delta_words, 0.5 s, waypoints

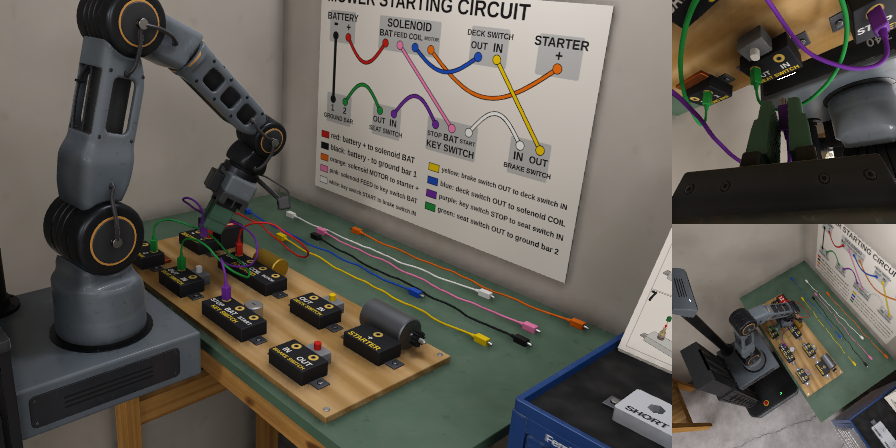R -208 453 1199, -45 87 -18, 36 0 -93, 12. Base. Camera 1448, 2 35 94, 100 -4 0

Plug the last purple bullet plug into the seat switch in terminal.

R left 9 down 25 near 1 tipaway 0 close 12
